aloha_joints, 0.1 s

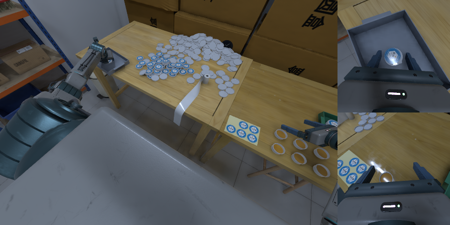R joints 19 28 98 61 -75 142, 655 -304 78, 56 54 -63, 71 -71 2, 110. L joints 19 57 56 32 -51 32, 560 874 19, 41 53 -74, 79 -62 0, 68. Torso joints 655. Camera 112 40 602, 45 29 -84, 55 -84 0
[0.325, 0.988, 0.981, 0.552, -0.889, 0.556, 0.62, 0.329, 0.488, 1.715, 1.056, -1.305, 2.476, 1.00, 0.655]

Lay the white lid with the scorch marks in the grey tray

[0.326, 0.991, 0.985, 0.555, -0.894, 0.556, 0.62, 0.329, 0.488, 1.715, 1.056, -1.305, 2.476, 1.00, 0.655]
